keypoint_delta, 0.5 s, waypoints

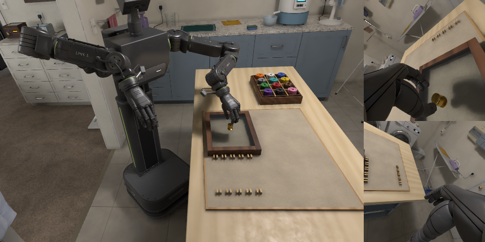R -149 453 649, 0 100 0, 65 0 -76, 81, tips 13 -10 103, 18 89 104, 3 90 105, -11 90 102, -24 88 86. L 177 627 858, 14 99 -3, -47 9 88, 32, tips 13 -17 104, 20 -61 105, 5 -61 105, -8 -33 55, -18 -33 50. Base. Camera 723, -4 59 81, 100 7 0

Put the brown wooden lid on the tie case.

R501500500500501499500500499 L500539503505499490497501508t500495500i500505500m500505500r500500500l500500500 B500500500
